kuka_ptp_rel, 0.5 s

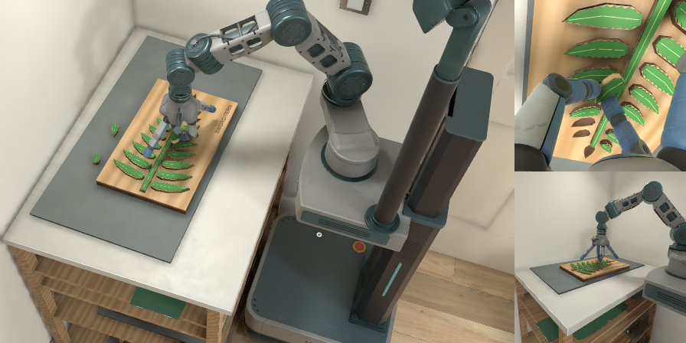R joints 64 -93 36 88 3 56 54, 526 51 85, 2 -2 -100, 88 -47 3, 8, tips 0 -12 158, 119 0 143, 0 15 158, -118 0 143. Torso joints 593. Base. Camera 91 1109 1491, 11 -58 -81, -95 -29 8

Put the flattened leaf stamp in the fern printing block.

PTP_REL {A1 9.69, A2 0.25, A3 -1.95, A4 5.76, A5 0.71, A6 -4.15, A7 15.06}
GRIP(0.0)
SET_thumb({thumb_x 0.0, thumb_y -1.4, thumb_z 0.7})
SET_index({index_x -0.6, index_y 0.0, index_z 1.7})
SET_middle({middle_x 0.0, middle_y -1.3, middle_z -0.1})
